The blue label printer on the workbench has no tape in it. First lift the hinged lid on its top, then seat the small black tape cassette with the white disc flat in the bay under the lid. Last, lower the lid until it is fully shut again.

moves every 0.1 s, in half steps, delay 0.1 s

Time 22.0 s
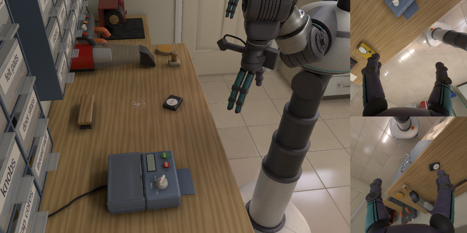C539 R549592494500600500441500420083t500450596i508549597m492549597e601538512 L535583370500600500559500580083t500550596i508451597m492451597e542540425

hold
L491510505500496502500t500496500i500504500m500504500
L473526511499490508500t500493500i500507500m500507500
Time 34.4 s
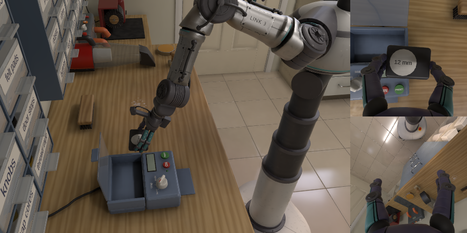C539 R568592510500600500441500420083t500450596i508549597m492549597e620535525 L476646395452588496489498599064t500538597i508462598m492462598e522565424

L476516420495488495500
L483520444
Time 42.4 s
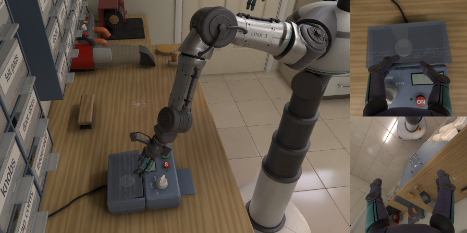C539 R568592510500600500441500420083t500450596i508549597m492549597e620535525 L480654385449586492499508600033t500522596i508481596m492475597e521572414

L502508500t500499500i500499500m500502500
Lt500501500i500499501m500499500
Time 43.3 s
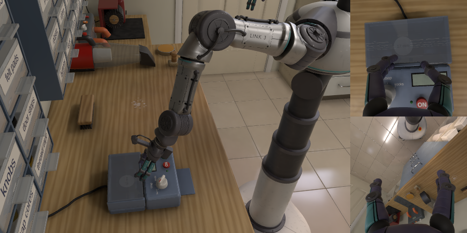C539 R568592510500600500441500420083t500450596i508549597m492549597e620535525 L480655385449586492499508600042t500527596i508475597m492471597e521573414

Lm500502500
hold
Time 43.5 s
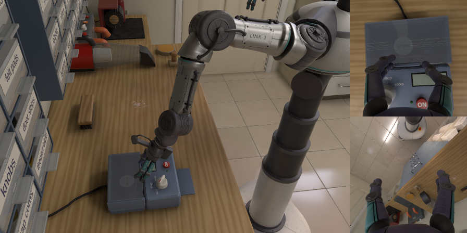C539 R568592510500600500441500420083t500450596i508549597m492549597e620535525 L480655385449586492499508600044t500528596i508473597m492472597e521573414

hold
L506482501t500504500i500496500m500497500
L514462502t500507500i500493500m500493500
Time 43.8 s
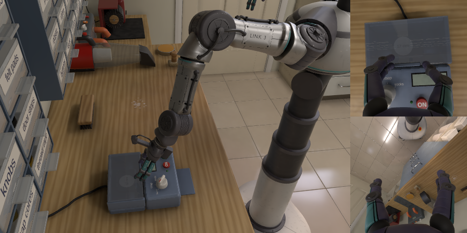C539 R568592510500600500441500420083t500450596i508549597m492549597e620535525 L481654385449586492499508600044t500528596i508473597m492472597e521571414

L529440504t500510500i500490500m500490500
L541422507t500511500i500488500m500488500
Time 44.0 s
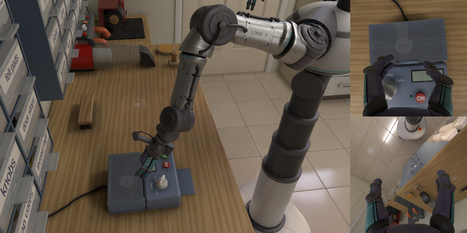C539 R568592510500600500441500420083t500450596i508549597m492549597e620535525 L484648386449586492499508600055t500534596i508467597m492467597e523565416

L551418508t500512500i500488500m500488500
L556424509t500511500i500488500m500488500
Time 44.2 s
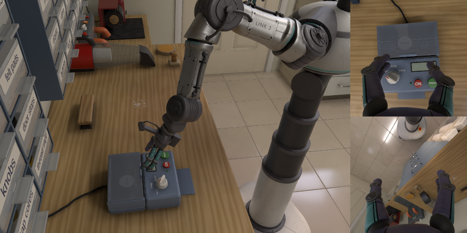C539 R568592510500600500441500420083t500450596i508549597m492549597e620535525 L489638387449585492499508600069t500541596i508460597m492460597e527557419

L549438508t500509499i500491499m500491499
L539454505
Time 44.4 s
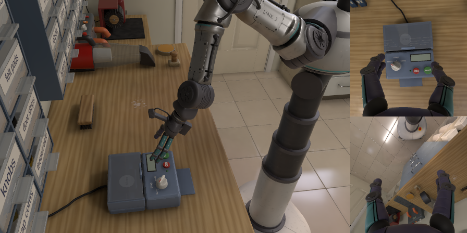C539 R568592510500600500441500420083t500450596i508549597m492549597e620535525 L495631388449585492499508600082t500547596i508453597m492453597e532550421

L522476501t500503500m500498500
L506492501
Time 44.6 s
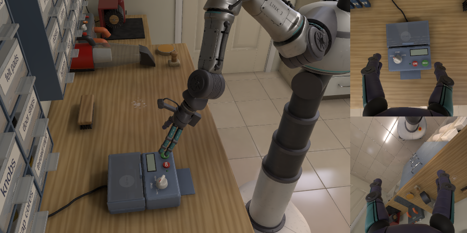C539 R568592510500600500441500420083t500450596i508549597m492549597e620535525 L498628388449585492498508600083t500549596i508452597m492451596e534547422

Li500499500
hold
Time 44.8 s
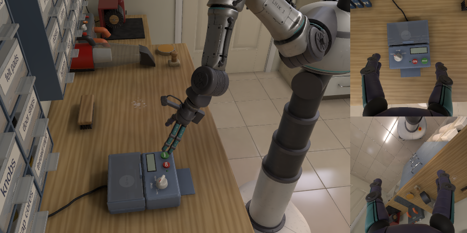C539 R568592510500600500441500420083t500450596i508549597m492549597e620535525 L498628388449586492499508600083t500550596i508451597m492450597e534547422

hold
hold
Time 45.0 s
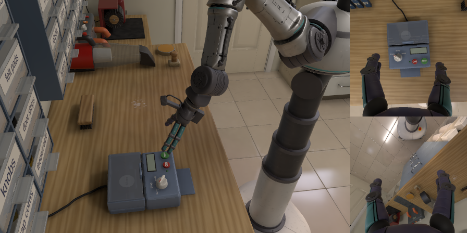C539 R568592510500600500441500420083t500450596i508549597m492549597e620535525 L498628388449586492499508600083t500550596i508450597m492450597e534547422

hold
hold
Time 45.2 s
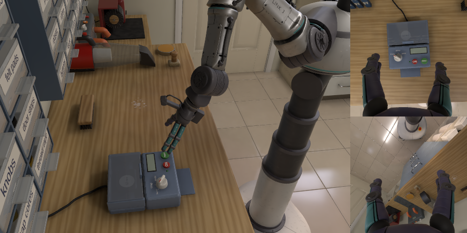C539 R568592510500600500441500420083t500450596i508549597m492549597e620535525 L498628388449586492499508600083t500550596i508450597m492451597e534547422

hold
hold
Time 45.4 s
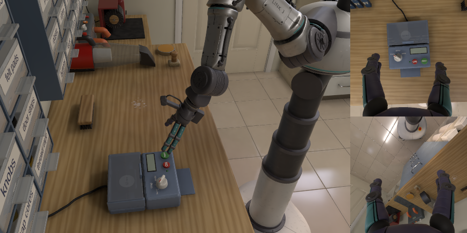C539 R568592510500600500441500420083t500450596i508549597m492549597e620535525 L498628388449586492499508600083t500550596i508450597m492451597e534547422

hold
hold
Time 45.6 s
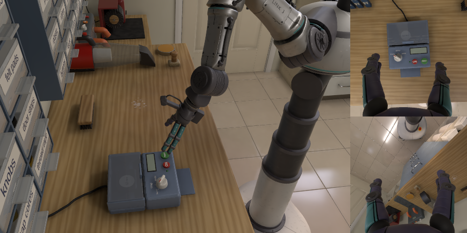C539 R568592510500600500441500420083t500450596i508549597m492549597e620535525 L498628388449586492499508600083t500550596i508450597m492451597e534547422

done
